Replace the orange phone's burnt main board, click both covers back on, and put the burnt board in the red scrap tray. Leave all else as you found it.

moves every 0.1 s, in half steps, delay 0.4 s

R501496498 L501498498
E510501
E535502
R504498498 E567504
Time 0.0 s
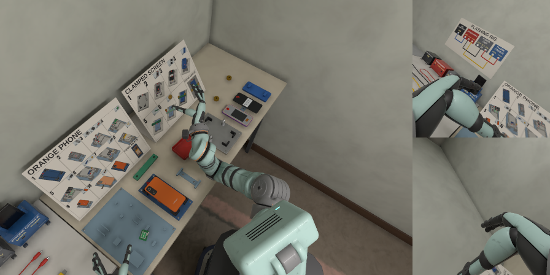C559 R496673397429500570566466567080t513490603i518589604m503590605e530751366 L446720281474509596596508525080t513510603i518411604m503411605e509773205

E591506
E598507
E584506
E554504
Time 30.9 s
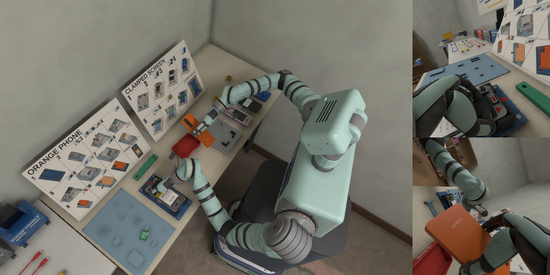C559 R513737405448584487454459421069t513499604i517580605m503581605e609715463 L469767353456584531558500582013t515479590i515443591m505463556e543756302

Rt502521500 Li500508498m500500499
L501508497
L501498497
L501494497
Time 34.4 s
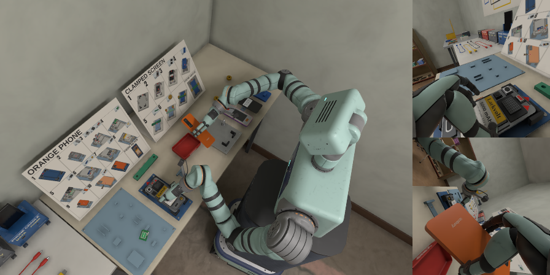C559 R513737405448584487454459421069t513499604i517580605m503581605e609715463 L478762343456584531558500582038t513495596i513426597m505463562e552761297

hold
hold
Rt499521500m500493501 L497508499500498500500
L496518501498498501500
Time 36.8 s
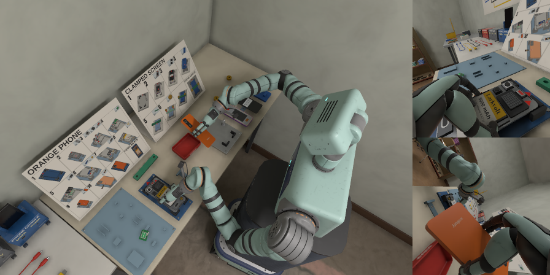C559 R512737405448584487454459421069t513499604i517580605m503581606e608715463 L477765343456585530557500582037t511495597i511426598m505463562e551761296

L487480528t507498499i502501499
L491488516
hold
hold
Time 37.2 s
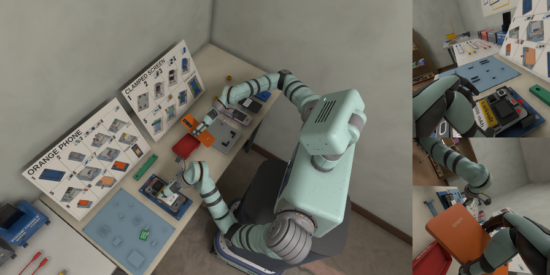C559 R512737405448584487454459421069t513499604i517580605m503581606e609715463 L475759348457585530557500582040t509497596i512425597m505463562e548758303

hold
L494504502t500497497i500503497
L486510505t500492495i500509495
L485512503t501488495i501512495
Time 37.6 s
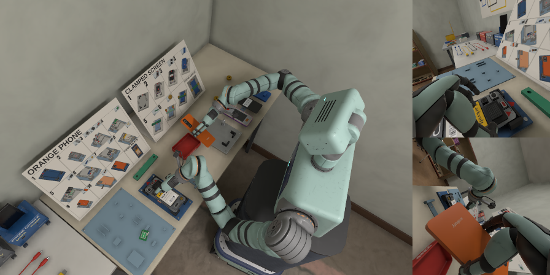C559 R512737405448584487454459421069t513499604i517580605m503581606e609715463 L474758351457585530557500582038t513496596i513426596m505463562e547757305

L488514503t501489497i501510498
L489514502t500496499i500502499
L491516501i500501500
L494518502t500499500i500502500
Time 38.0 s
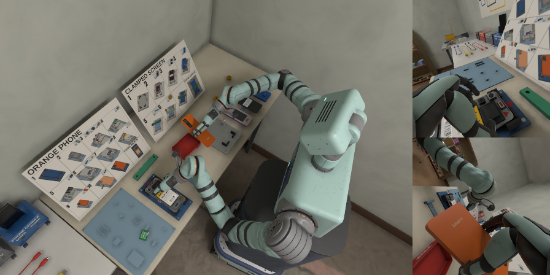C559 R512737405448584487454459421069t513499604i517580605m503581606e609715463 L471760352457585530557500582027t513489592i513434592m505463562e545756305

L497518499
L499514498t500501500i500501500
L499508498t500497499i500504499m500500499
L501502497t500499500i500501500m501500500
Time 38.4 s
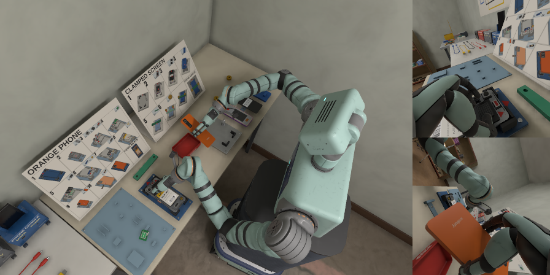C559 R512737405448584487454459421069t513499604i517580605m503581606e609715463 L469764353457585530557500582020t513484591i514438591m505463562e544756304

L502500499t500496499i500503499m500500499
Lt501500500i500498500m500500501
hold
Lt500499501i500502501
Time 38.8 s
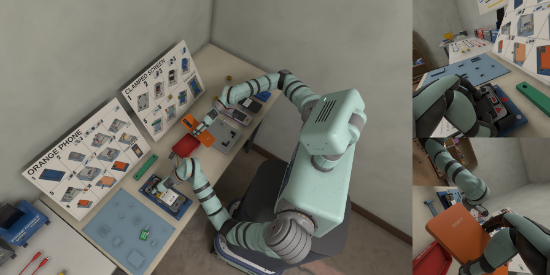C559 R512737405448584487454459421069t513499604i517580605m503581606e609715463 L469767353457585530557500582017t513482590i514441591m505463562e544756303

Lt500496501i500504501
hold
Lt500496500i500500499
Lt500500499i501502499m500500499
L501498497t500497498i501505498m500500498
Lm500500497
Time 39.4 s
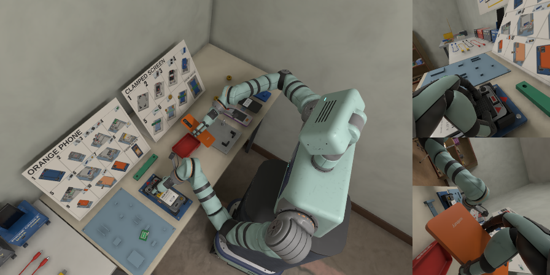C559 R512737405448584487454459421069t513499604i517580605m503581606e609715463 L469767353457585530557500582014t514480591i514442592m505464563e544756304

L501496497m500500497
Lt500495499m500500497e492498496
L502494499t500497499i500503499m500500497
L501492497
Lm500500498
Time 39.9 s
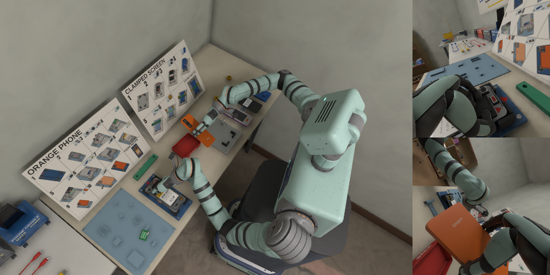C559 R512737405448584487454459421069t513499604i517580605m503581606e609715463 L469767353457585530557500582013t514479591i515443591m505463560e544756304

L502494499i501504499m500500498
Lt501496498
L502494496t501495498i501505498m500500498
Li501506498
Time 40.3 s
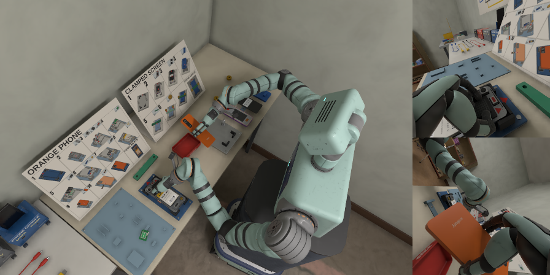C559 R512737405448584487454459421069t513499604i517580605m503581606e609715463 L469767353457585530557500582013t514479591i514443592m505463557e543756303

L501494497t501494498i501507497m500499498
L502496499t500496498i501505498
Lt499497499i500503499
Lm500500501
Lt500497499
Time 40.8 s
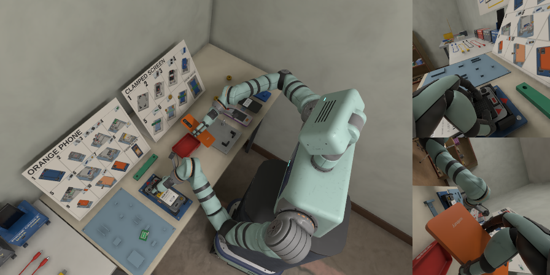C559 R512737405448584487454459421069t513499604i517580605m503581606e609715463 L469766353457585530557500582013t515479591i515443592m505463555e543756303

L501496497
L501490497
L501484497
L497472492
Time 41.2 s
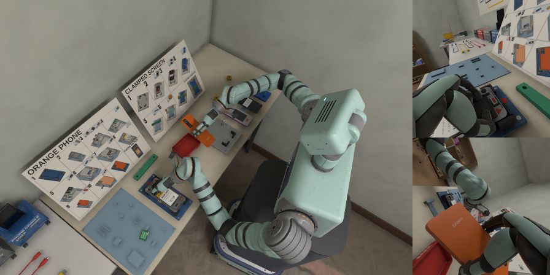C559 R512737405448584487454459421069t513499604i517580605m503581606e609715463 L469766353457585530557500582013t514479591i514443592m505462554e543756303

L489462483
L470470460
L454484439e468494459
L446496430e464492447
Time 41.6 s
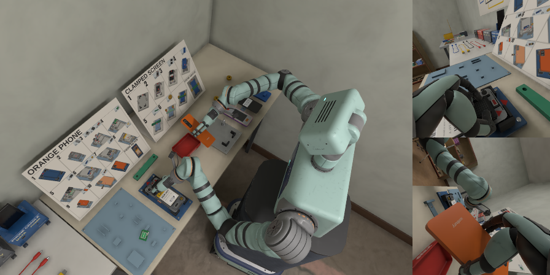C559 R512737405448584487454459421069t513499604i517580605m503581606e609715463 L468764353457585530557500582013t514479591i514443592m505463555e543756305

L446508430e467492445
L455528441e477494445
L465546451e487496448
L480550470i501504498e495498460
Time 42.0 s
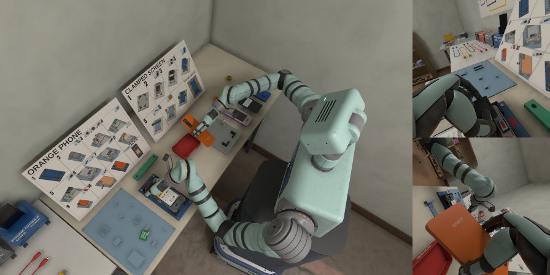C559 R512737405448584487454459421069t513499604i517580605m503581606e609715463 L461759344457585530557500582013t514479591i514443592m505463555e537754298

L492544484t500496499i501505498
L498530494t500497499i501504498m500500499
L502516499
L502506499m500500501
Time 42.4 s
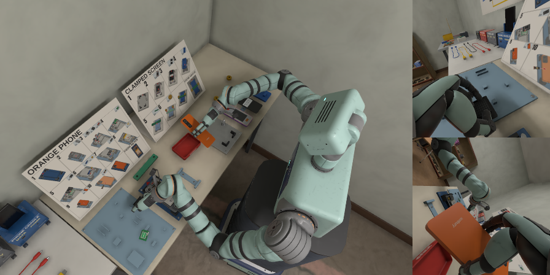C559 R512737405448584487454459421069t513499604i517580605m503581606e609715463 L451767332457585530557500582013t514479591i514443592m505463555e534754287

Lm500500501
Ri500483501 L502500499t499496499
Lt499495498i500505498m500500499
Lt500496499i500504499
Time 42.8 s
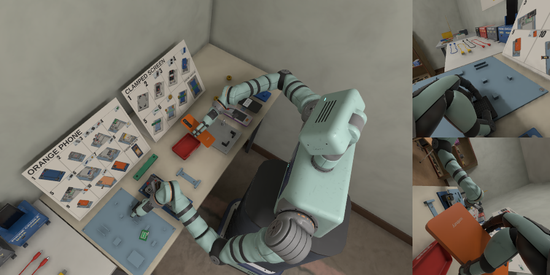C559 R512737405448584487454459421069t513499604i517580605m503581606e609715463 L450773331457585530557500582014t515479591i515443591m505463554e534754285

Lt500499500i500501500
Lt500501500i500499500m500500501
Lt500502500m500500501
Lt500503500i500497500
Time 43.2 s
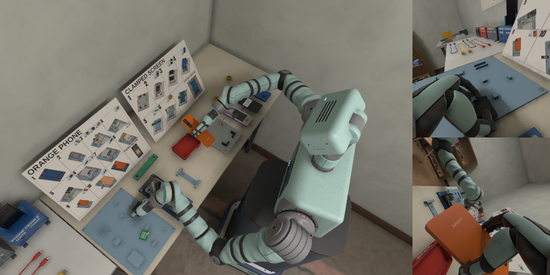C559 R512737405448584487454459421068t513499604i518580605m503581606e609715463 L450773331457585530557500582014t515479591i515443591m505463554e534754285

hold
hold
hold
L502494499
L502482499
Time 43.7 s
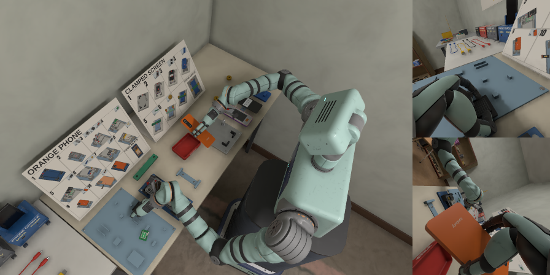C559 R512737405448584487454459421068t513499604i518580605m503581606e609715463 L450773331457585530557500582017t515482591i515441591m505463555e534754285

L503466501501500502500t499500500m500501503
L509446503m500500505
L518432509501500502500t499499500i499500500m500500505e498498523
L537428523502500503500m500500504e506502534
L556434537m500500503e521508549
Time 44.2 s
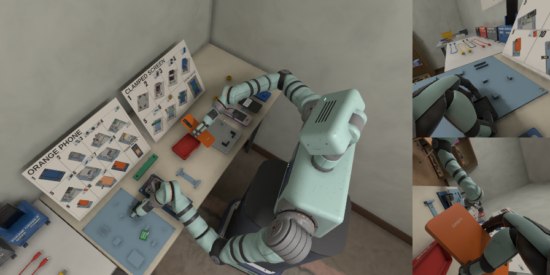C559 R512737405448584487454459421068t513499604i518580605m503581606e609715463 L450771331457585530557500582018t515482591i515440591m505463555e534754286

L573456547501500502500e535512556
L580478554501500502500m500500501e546514551
Ri499484501m501493499 L575496553501500502500e545512542
L561506548501500502500e538508532
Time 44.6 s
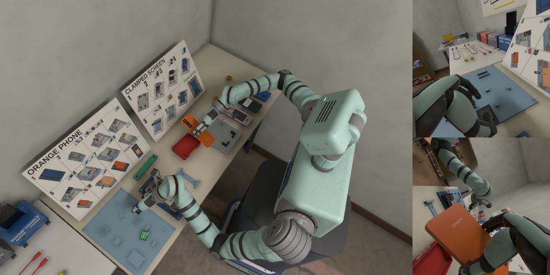C559 R512737405448584487454459421068t513499604i518580605m503581606e609715463 L456757335455583532557499582017t514482591i514440591m505463561e537755294

L537514537501500502500e522504519
L517518525e507502507
L505512511
hold
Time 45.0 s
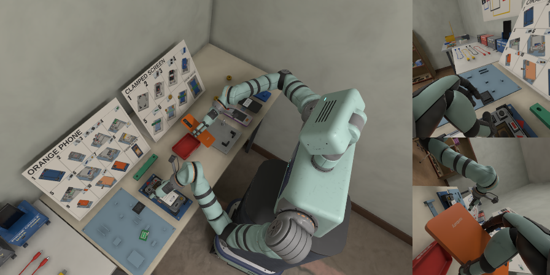C559 R512737405448584487454459421068t513499604i518580605m504581605e609715463 L472753346454582533557500582017t514481591i514440591m505463562e547758303

hold
hold
L491502501t500499499i500501500
L479512505499498498500t500496499i500503499m500500499
